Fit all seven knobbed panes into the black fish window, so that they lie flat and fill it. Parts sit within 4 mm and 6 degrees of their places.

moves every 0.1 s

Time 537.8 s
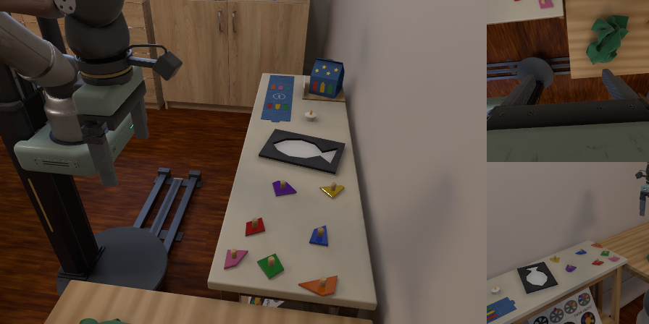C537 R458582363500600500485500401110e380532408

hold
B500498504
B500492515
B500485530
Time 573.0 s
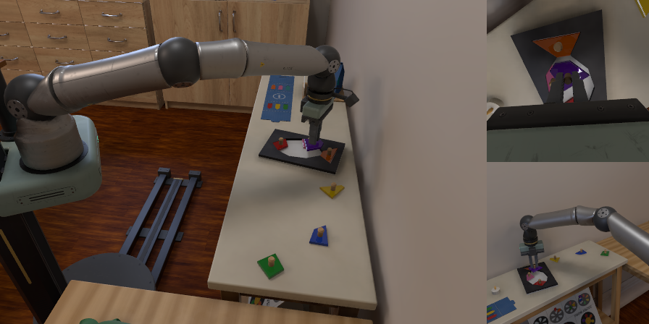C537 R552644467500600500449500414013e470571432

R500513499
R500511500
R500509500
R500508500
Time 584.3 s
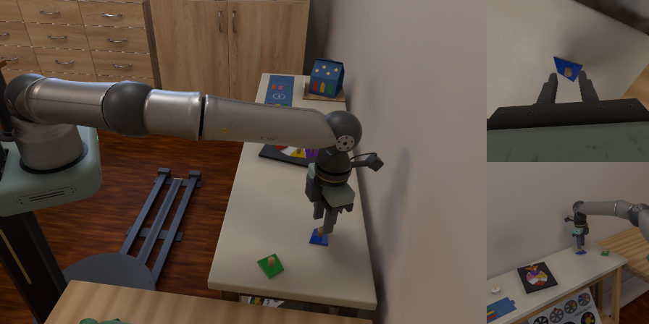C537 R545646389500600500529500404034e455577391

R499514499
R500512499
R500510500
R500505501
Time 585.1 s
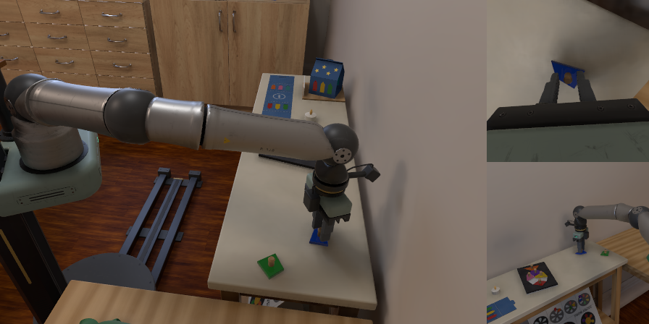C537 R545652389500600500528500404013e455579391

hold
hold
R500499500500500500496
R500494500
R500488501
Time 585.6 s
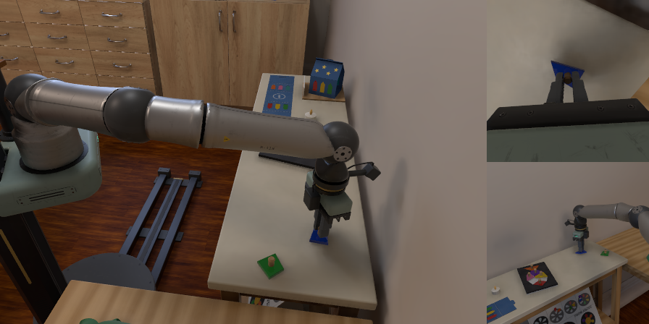C537 R544650389500600500528500404013e455579391

R500478503500503500500
R499471508500506501500e499482507
R498474520500507500500e499479507
R497483532500507500500
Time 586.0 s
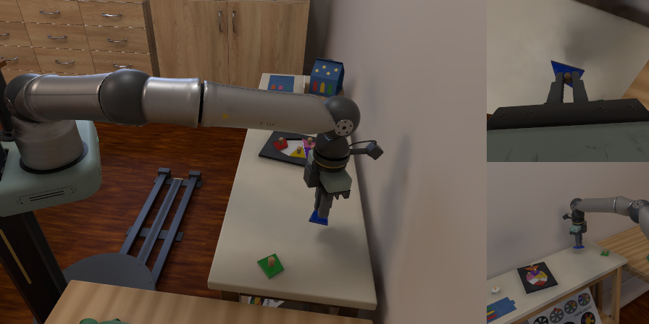C537 R544639396500600500520500402013e454572393

R495491543500508500500
R494497550500509500500
R494500552500509500500
R494500552500509500500
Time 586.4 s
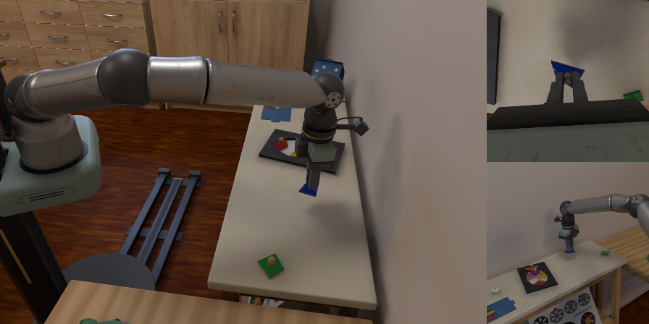C537 R541638417500600499507499400013e454565397

R494500552501509501500
R494500552501509500500
R494500552500509500500
R493499553500509500500
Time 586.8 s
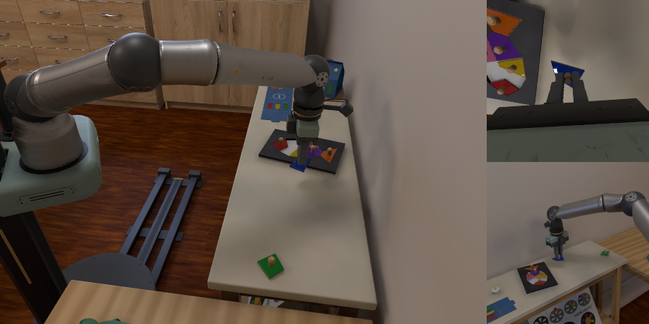C537 R539638440500600499493499400013e457561405

R494500553500509500500
R494501551500509500500
R495501549501509500500
R495502544501508500500
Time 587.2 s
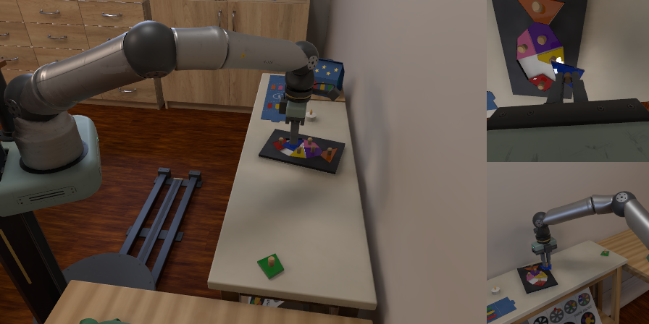C537 R536638462500600500479500402013e461559415

R496505532500506500500e506498520
R497507521500504500500
R499507510
R500507502
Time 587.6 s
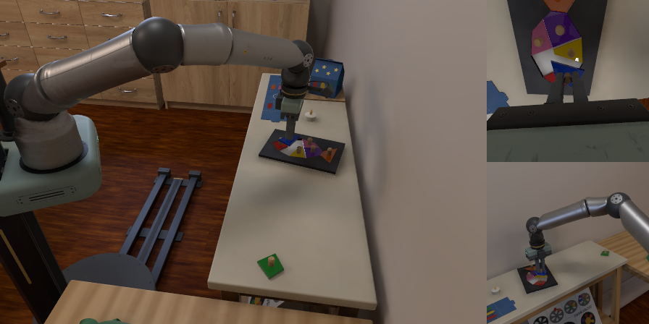C537 R535641470500600500474500403013e463559421

R500505500
R500503500
hold
hold
hold
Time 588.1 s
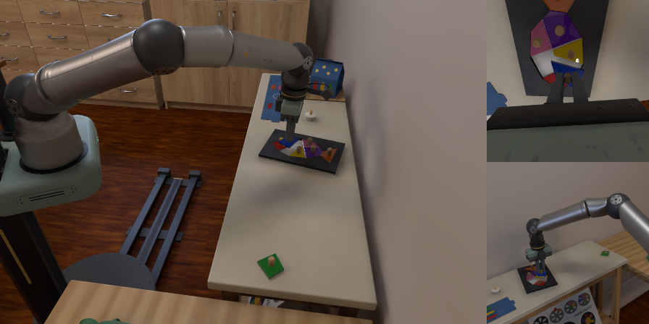C537 R535642470500600500474500403013e463560421

R500505500
R500511500
R500513500499500501500
R500511500
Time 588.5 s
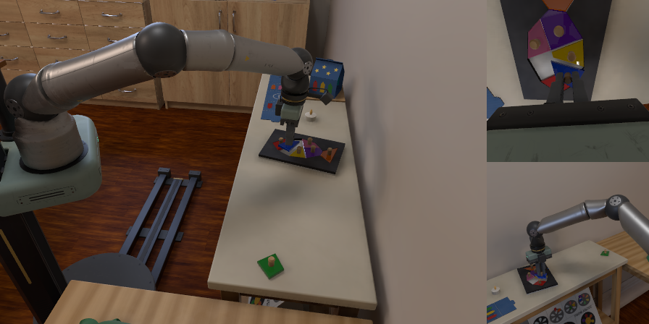C537 R535646470499600499474499403013e464562422

R500509500500500500500
R500507499
R500506498
R500504498
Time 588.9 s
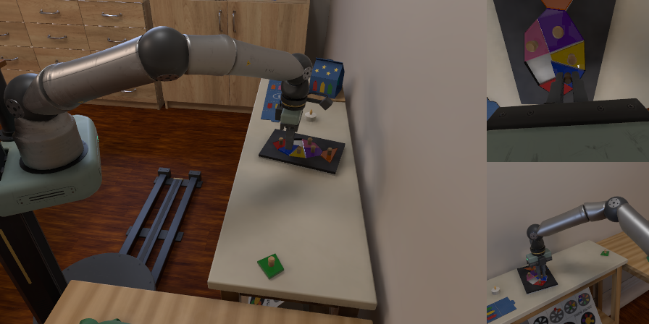C537 R535649470499600499474499403013e465563421

R499502499
R499501500500500500512
R500501500
hold
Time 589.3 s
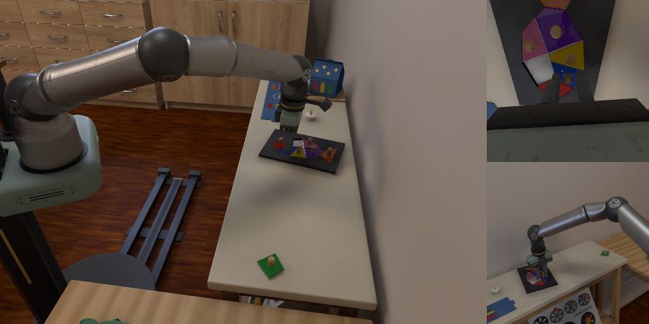C537 R535650470499600499474499403025e465563421

hold
hold
R500493500
R500485499500500500509
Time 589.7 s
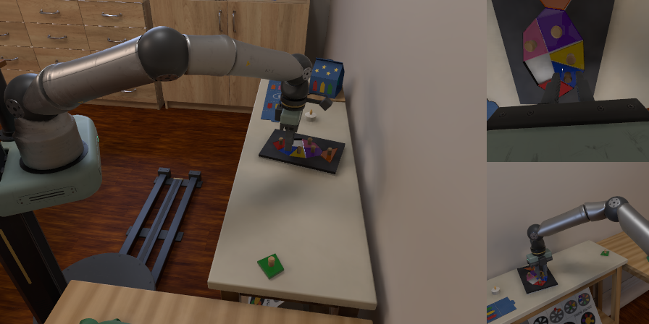C537 R535648470499600499474499403026e464563421

R499477494500497500500
R497473488500494500500
R495478475500491500500
R493488462500489500500
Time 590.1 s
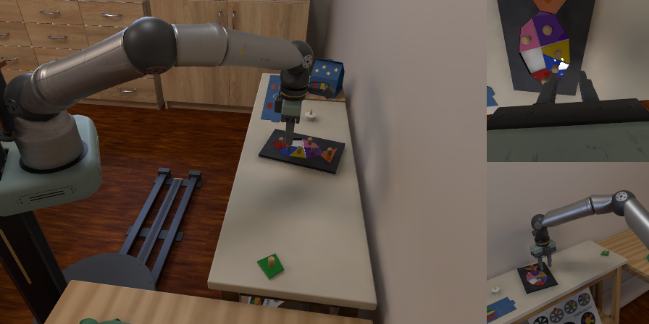C537 R533639461500600499485499401034e461557417

R492495454500489500500
R490499451500488500500
R490500450500488500500
R491500449500488500500
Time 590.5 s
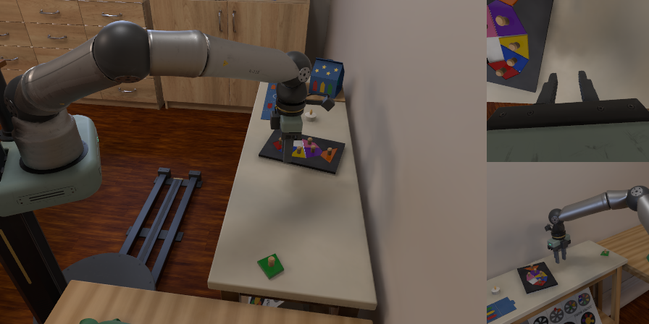C537 R529638440500600499503499400034e453555402

R491500450500488501500
R490500450500488501500
R490500450500488500500
R491500449500488500500
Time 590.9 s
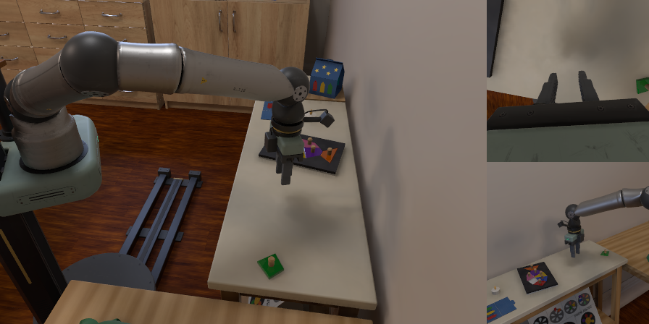C537 R525638417500600500521500402034e444556390

R491500450500488500500
R491500450500488500500
R491500450500488500500
R491500450500488500500
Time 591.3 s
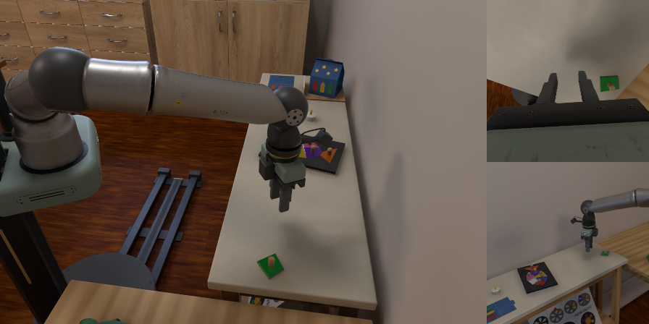C537 R521638395500600500539500408034e435558380

R490500450500488500500
R490502450500488500500
R491506454500489500500
R493510460500490500500
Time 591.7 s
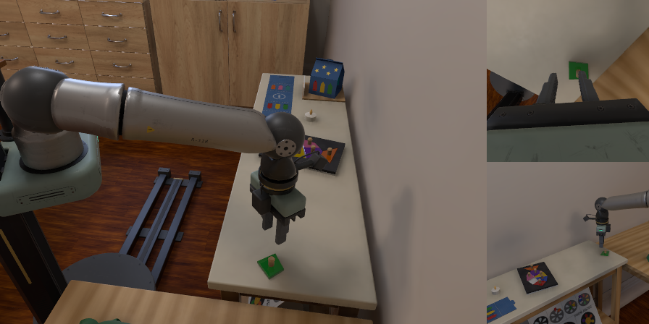C537 R517639374500600500555500416034e429562372

R496513474499493500500
R498512489499496500500
R499507498
R500503499
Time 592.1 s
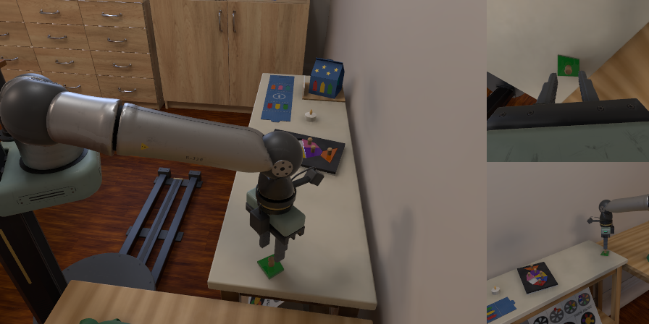C537 R516644369500600500560500420034e427566370

hold
hold
R500505500
R500510500
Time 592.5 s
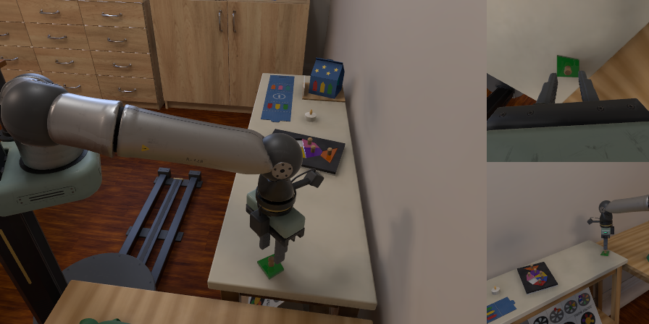C537 R516645369500600500559500420034e428566370

R500514501
R501514501
R500512500
R500509500
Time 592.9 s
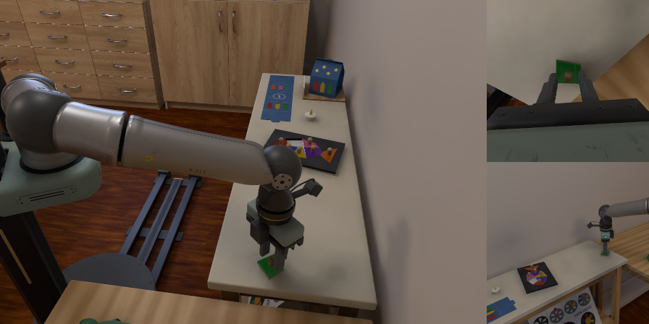C537 R516651369500600500559500420034e429569369

R500505500
hold
hold
R500500499500500500476
hold
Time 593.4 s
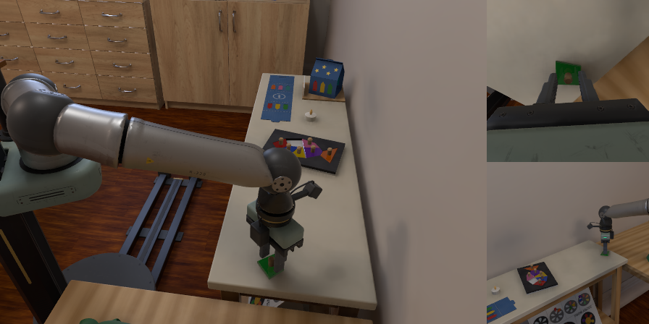C537 R516652369500600500559500420022e429570369

R500500500
hold
R500499500
R500494500500500500496
R500488501500502500500
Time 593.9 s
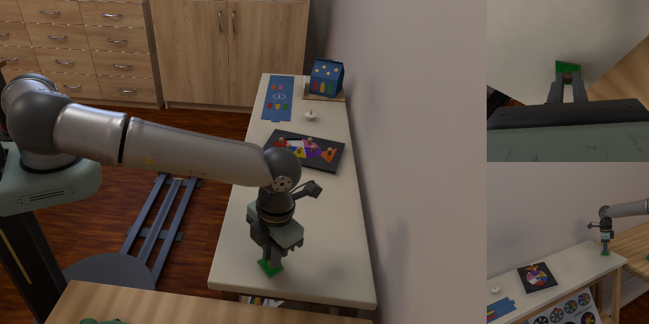C537 R516651369500600500559500420013e429569369

R501478503500508500500
R502472508500514500500
R504475518500517500500
R506482529500519500500
